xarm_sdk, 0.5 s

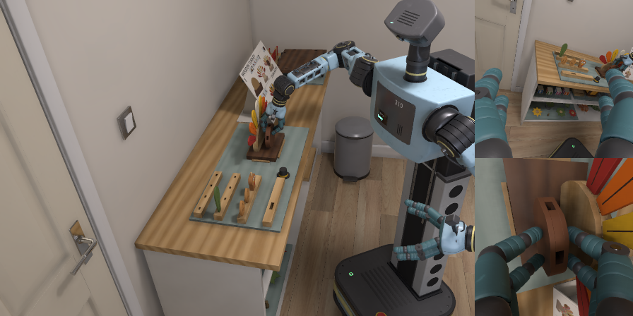R 353 -498 118, 26 -18 -95, 79 -53 32, 23, tips 19 -20 130, 19 19 131, -19 19 131, -19 -20 130. L 340 394 322, 63 -74 -23, -66 -67 34, 112, tips 19 66 131, 19 -66 131, -19 -66 131, -19 66 131. Base. Camera 902 1006 1125, -20 -79 -58, -94 32 -10
right.set_servo_cartesian([353.3, -498.1, 118.0, 161.4, 0.1, 56.0])
right.set_gripper_position(173)
right.move_thumb(18.6, -19.6, 130.4)
right.move_index(18.6, 19.4, 131.2)
right.move_middle(-18.6, 19.2, 130.5)
right.move_ring(-18.6, -19.8, 130.2)
left.set_servo_cartesian([340.3, 393.9, 321.8, 123.7, -65.5, 9.2])
left.set_gripper_position(850)
left.move_thumb(18.6, 66.1, 131.0)
left.move_index(18.6, -66.2, 131.0)
left.move_middle(-18.6, -66.2, 131.0)
left.move_ring(-18.6, 66.1, 131.0)
base.move(0.0, 0.0, 0.0)

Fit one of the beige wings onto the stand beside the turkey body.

right.set_servo_cartesian([367.4, -464.3, 147.3, 158.7, 0.6, 56.0])
right.set_gripper_position(206)
right.move_thumb(18.6, -21.7, 131.4)
right.move_index(18.6, 22.1, 131.2)
right.move_middle(-18.6, 21.7, 131.6)
right.move_ring(-18.6, -22.1, 131.2)
left.set_servo_cartesian([339.7, 394.0, 321.9, 123.5, -65.5, 9.3])
base.move(0.2, 0.0, 0.0)
